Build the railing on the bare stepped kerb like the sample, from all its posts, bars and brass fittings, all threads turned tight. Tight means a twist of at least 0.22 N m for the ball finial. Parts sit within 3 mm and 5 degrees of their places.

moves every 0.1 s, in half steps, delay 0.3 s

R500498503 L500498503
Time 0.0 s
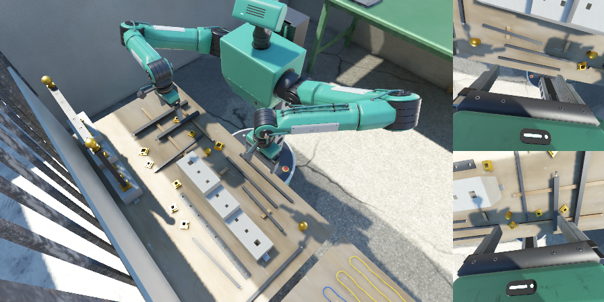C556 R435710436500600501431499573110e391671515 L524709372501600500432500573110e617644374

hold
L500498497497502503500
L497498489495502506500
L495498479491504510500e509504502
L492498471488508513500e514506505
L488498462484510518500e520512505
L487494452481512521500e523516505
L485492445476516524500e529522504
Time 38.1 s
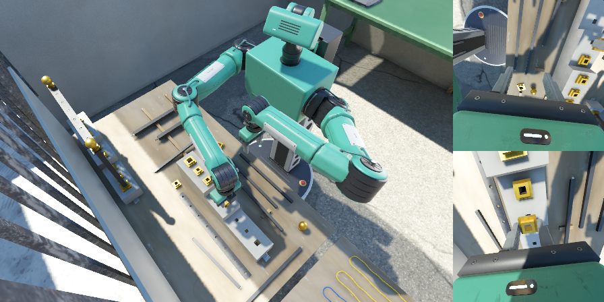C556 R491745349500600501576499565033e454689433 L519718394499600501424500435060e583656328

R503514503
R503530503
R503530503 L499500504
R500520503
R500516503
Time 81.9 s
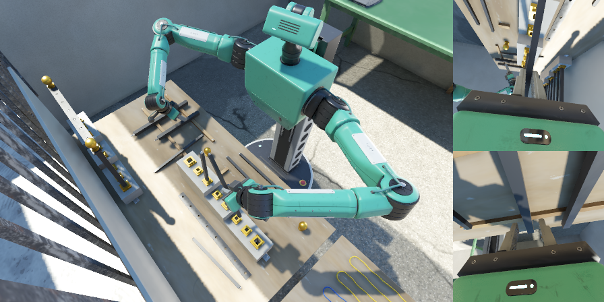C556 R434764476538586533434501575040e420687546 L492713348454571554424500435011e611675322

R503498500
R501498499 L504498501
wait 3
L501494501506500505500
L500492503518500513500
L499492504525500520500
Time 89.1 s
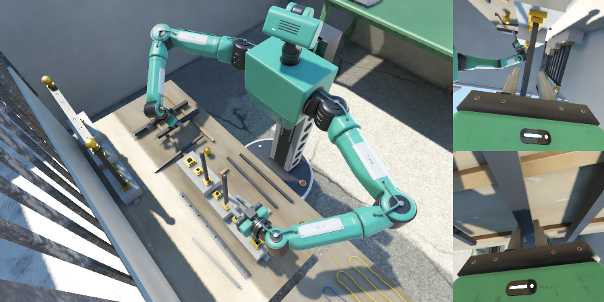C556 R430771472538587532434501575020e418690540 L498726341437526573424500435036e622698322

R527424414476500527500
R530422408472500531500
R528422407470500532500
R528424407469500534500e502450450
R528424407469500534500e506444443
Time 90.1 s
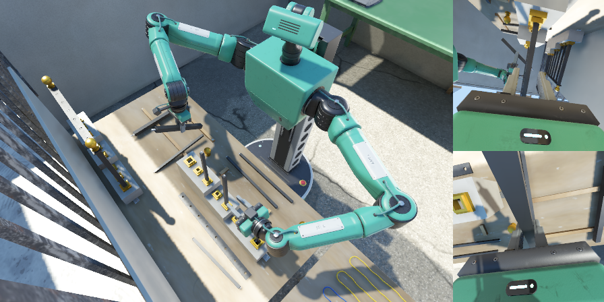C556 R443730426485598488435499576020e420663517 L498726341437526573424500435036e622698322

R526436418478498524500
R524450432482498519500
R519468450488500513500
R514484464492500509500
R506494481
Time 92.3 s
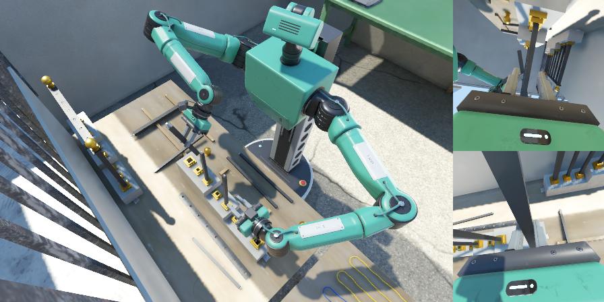C556 R451709394447571454435500576020e429649492 L498726341437526573424500435036e622698322

R499500501485500516500
R500504503
R500506503
R500508506
R502508504
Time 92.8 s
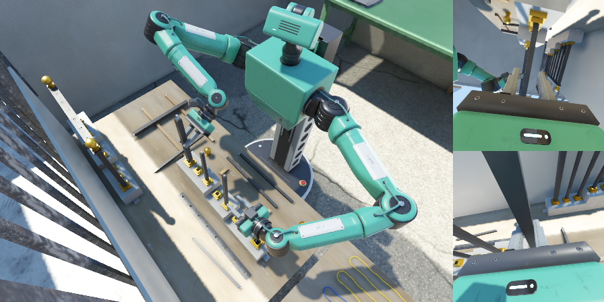C556 R450708393434549443435500576020e430648490 L498726341437526573424500435036e622698322

R500508503
R500508503
R502508504
R501506501
R501508501
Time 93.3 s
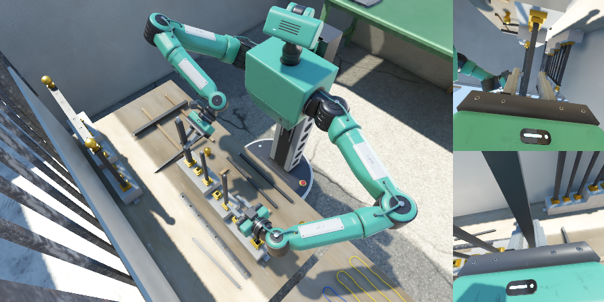C556 R450711393434550444435500576020e429650488 L498726341437526573424500435036e622698322

R501508501
R501508501
R500510503
R502508504
R502504504
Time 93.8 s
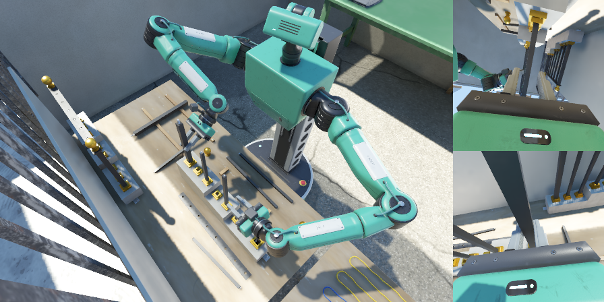C556 R450714393434550444435500576020e429651486 L498726341437526573424500435036e622698322

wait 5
R502496504
hold
hold
R502518504
R502538504
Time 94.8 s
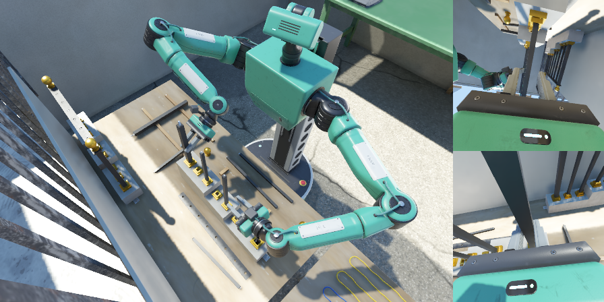C556 R450715393434549443435500576020e429652486 L498726341437526573424500435036e622698322

R500542503e498518479 L500498503
R500536503e498516482 L503498506499500499500
R502520504 L521496522490500493500
R502506504500500500524 L537498539479500484500
L546504553469500474500e535466513
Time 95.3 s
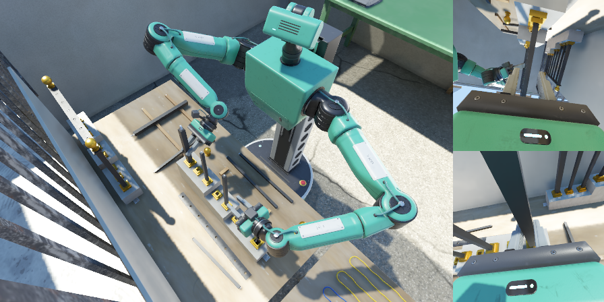C556 R450724392434550444435500576020e428656482 L498726341438527573424500435036e623698322

L548512560462500468504e527458512
L542522560459500465500
R503496506 L535530556457500464500
R519490520 L528538553456500462500
R536484538501500499500 L522540550457500464500
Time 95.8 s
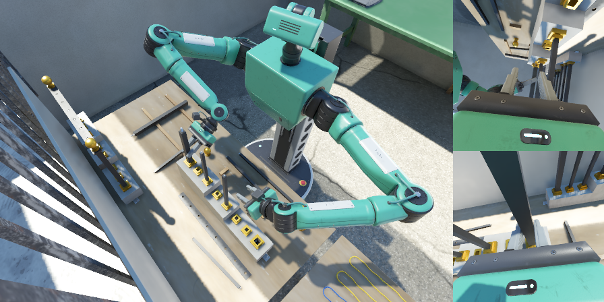C556 R451725393434549444435500576042e428657482 L510729354448560560424499435040e631690325

R536486549507500493500 L519540547457500464500
R525494555513500485500 L516542545456500462500e410440486
R503510562523502475500 L510542542456500462500e388434489
R483524566531502466496 L508544542457502464500e370436497
R473530568535500459500 L509546543457502464500e352440508
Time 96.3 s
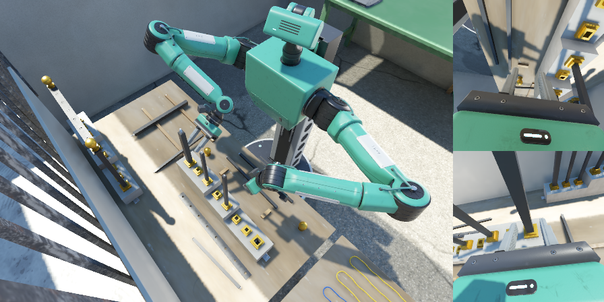C556 R458722402437556446435499576044e428653486 L516741367475593528424499435040e616677322

R475530563536500454500 L509544543457500464500e337446521
R476528559539500454500 L509544543457500464500e326456536
R474528555539500454500 L510548542459500465500e320474552
R471528549538500456500 L509546541463500469500e337496557
R469530542540500456500 L507544536469500474500e358510560
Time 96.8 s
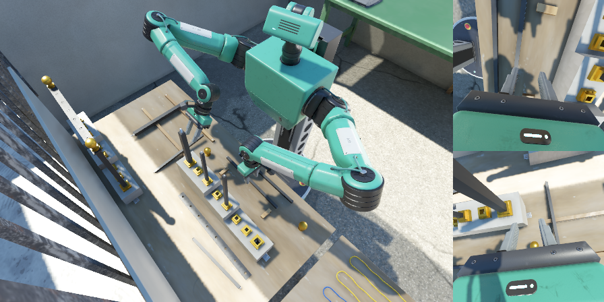C556 R453730418462587468435499576040e423656506 L518752377506599492423499436040e585664324

R469534534540500456500 L505540527478500480500e395518550
R468532523538500456500 L506532517485500487500
R465534511538500456500 L506518508491500492500
R463534502538500459500
R464532492535498462500 L503500500
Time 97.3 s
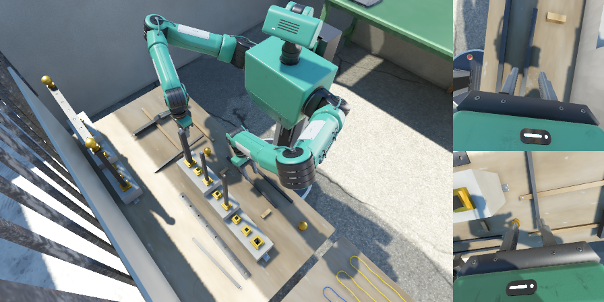C556 R444738429504600503434500575040e419665515 L520764386530588464423500437040e544663339

R470528486528498469500
R474522484522500476500
R481516485515500484500
R491508492508500491500
R499502499
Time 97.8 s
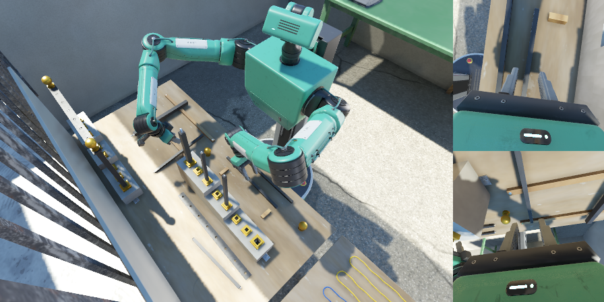C556 R434747428539586533434501575040e416678502 L520766387532586461423501437040e539664342

hold
hold
hold
hold
R503498497 L501500499
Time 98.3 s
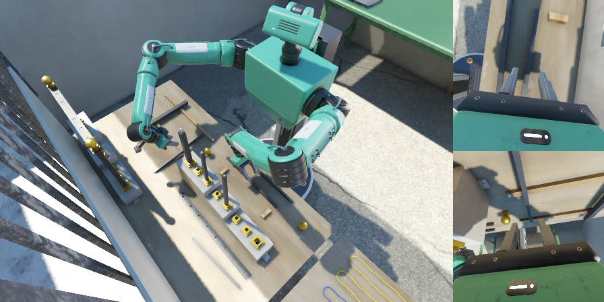C556 R431749426544582537434501575040e416682496 L520766387532587462423501437040e539664342

R503498497
hold
hold
L503526500500500500490
L503552500
L503558500
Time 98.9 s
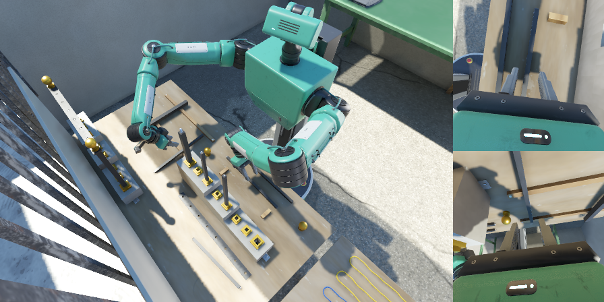C556 R431749426544582537434501575040e416682495 L520766387532587462423501437040e539664342

L500546500
L501526501
hold
hold
L503498500501500501470
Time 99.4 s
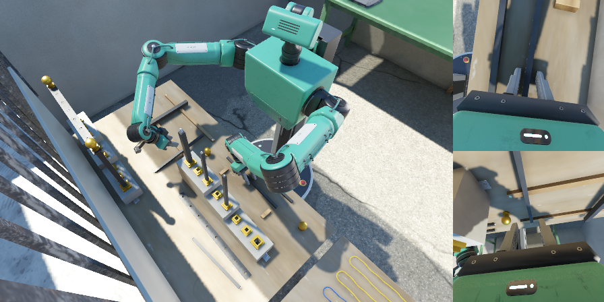C556 R431749426544582537434501575040e416682495 L520778386532586462423501437030e535673342

hold
hold
hold
hold
hold
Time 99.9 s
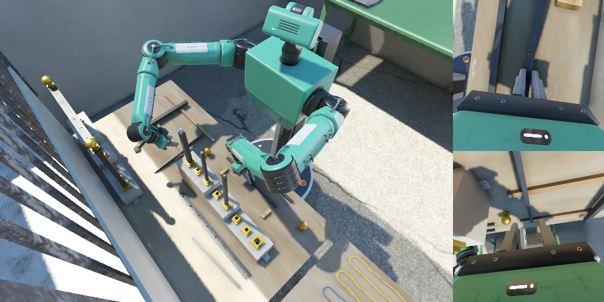C556 R431749426544582537434501575040e416682495 L520779386532587462423501437011e535674342

L501472501
L500446500
L500428494507500507500e550446484
L498416487516498515500
R503498500501500501500 L496408466525498523500
L492406447534500528500
R504498498 L491412432540500534500
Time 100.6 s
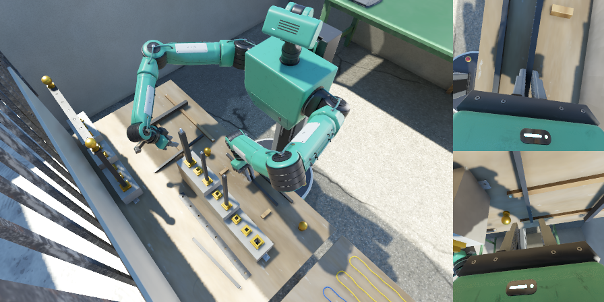C556 R431749426544582537434501575040e416682495 L520767386529589466423501437012e546663337

L490416425543498536500e702526454
L488422424543498536500e683544472
L487424426543498536500e652558487
L484426426541498535500e624558497
L482422424543500536500e596554504
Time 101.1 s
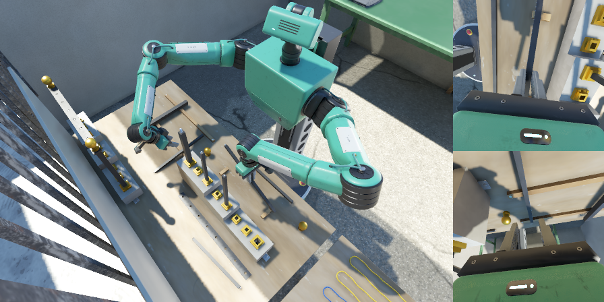C556 R432749426543582538434500575040e416682495 L517745371503600497423500436012e589663324

L481420426540500536500e565546506
L478422429535498532500e537530504
Re503496494 L473438435531500526500e507518498
L465460444525500520500e483514492
L463488458516500515500e474512490
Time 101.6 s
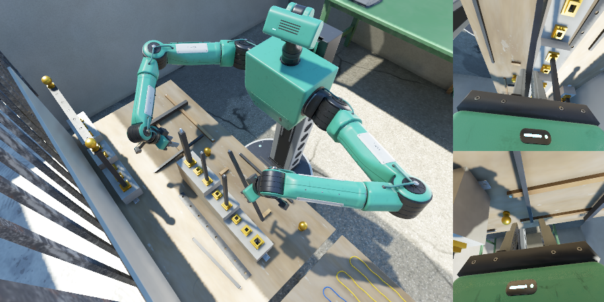C556 R432749426543582538434500575040e416682495 L511722348466586539424500435012e624679324

L468508476510500509500e476510491
L483508492506500505500
L496500502
L502496504
hold
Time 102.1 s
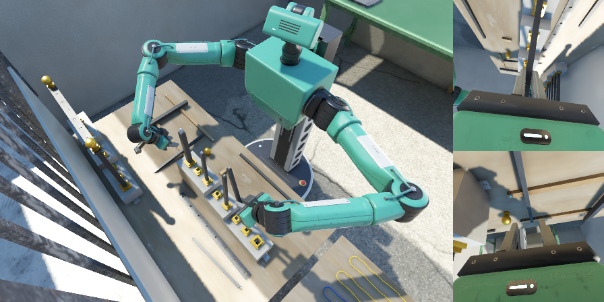C556 R432749425543582538434500575040e417681494 L503718336454571554424500435012e620682322

hold
hold
L500496506
L499494507
hold
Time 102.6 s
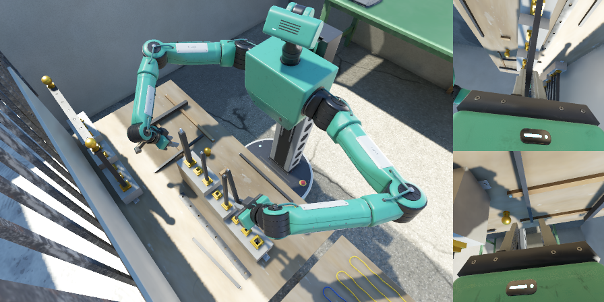C556 R432749426543582538434500575040e417681494 L503718335454571554424500435012e620682322

hold
hold
L502496504506500505500
L500494506516500515500
L497492506524500522500
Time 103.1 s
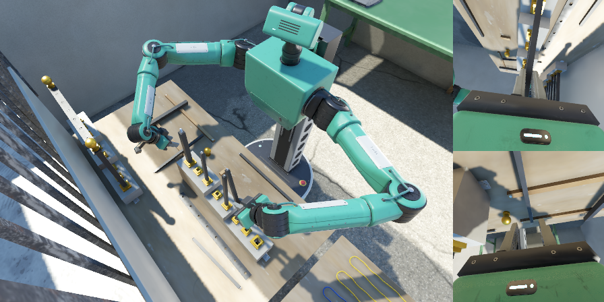C556 R432749426543582538434500575040e417681494 L502718336454571554424500435012e619682322

L497490506525498523500
L500494506522498517500
L502500504
L500504503
L499506504
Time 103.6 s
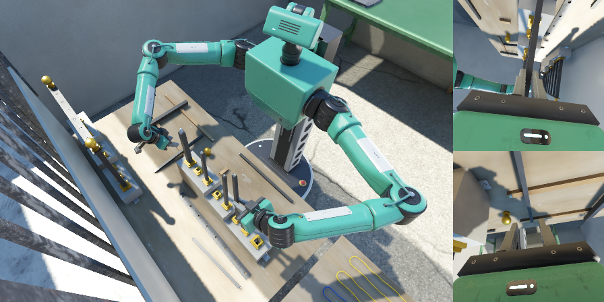C556 R432749425543582538434500575040e417681494 L502717337444552565424500435012e623688322

L499508504
L502508504
L502508504
L502508504
L500508503
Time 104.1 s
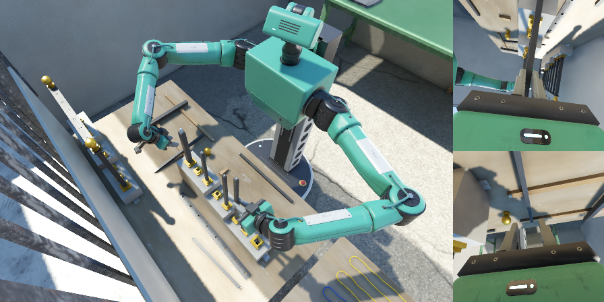C556 R432749426543582538434500575040e417681494 L501719337443550566424500435012e624690322

L501506501
L501506501
L501506501
L501508501
L500508503e496498499
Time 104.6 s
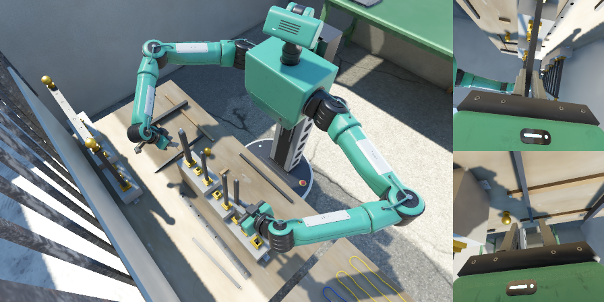C556 R432749426543582538434500575040e417681494 L502722337443550566424500435012e624691322

L500506503e496496499
L502500504
hold
hold
hold
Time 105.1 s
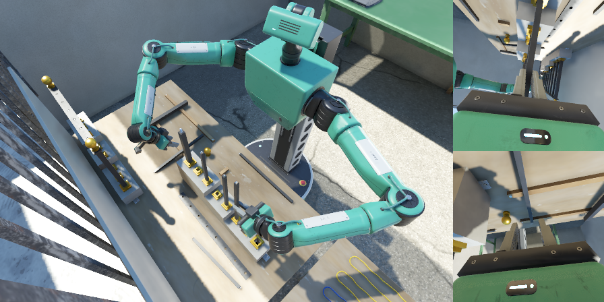C556 R432749425543582538434500575040e417681494 L502725337443550566424500434012e624691322

hold
R502526504500500500490 L500516503
R502556504 L500536503
R500572503 L500542503
R500576503 L500536503
R502570504e501534487 L502518504
R502562504e502528483 L502504504499500501524
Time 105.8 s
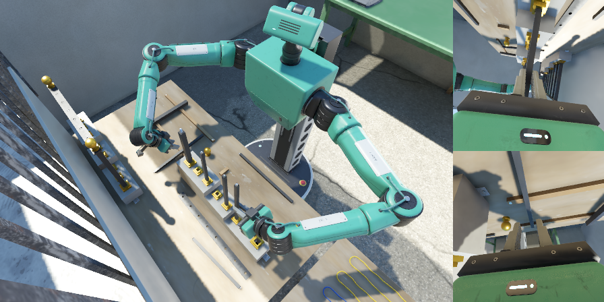C556 R432757426544581538434500575030e416684494 L502731337443550566424500435012e623692322

R500552503
R500540503
R500522503
R501504501497500500470 L503496500
R501498501 L518488484
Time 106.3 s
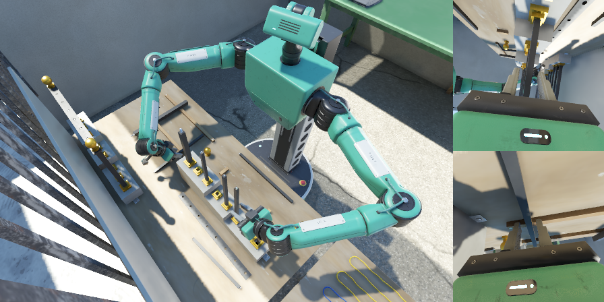C556 R432775426544581538434500575030e416695490 L502735337443550565424500435036e623694322

R500498503500500500500 L531482466
L532484456
L522492455
L492514458497500497500e470494491
L463536458494500492504
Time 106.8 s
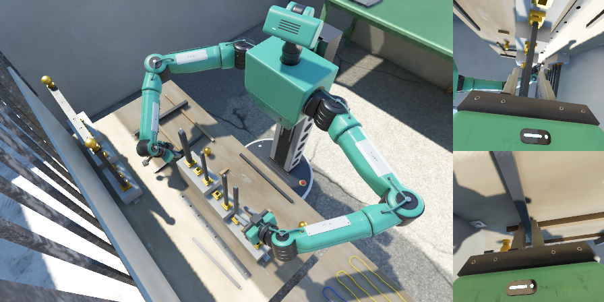C556 R432776426544582538434501575011e416695490 L507732330443550565424500435036e626694323

L438556452484498482500
L428568448472494474500
L427570447468492470500
L430568444466492469500e384476494
L438558446468492473500
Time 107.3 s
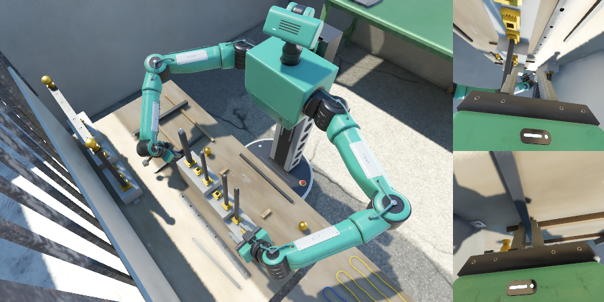C556 R432776426544582538434501575012e416695490 L498742318448560560425501434040e615693320

L448546453474492479500
L461536462482494487500
L473524473488496492500
L487512488493498496500
L496502499
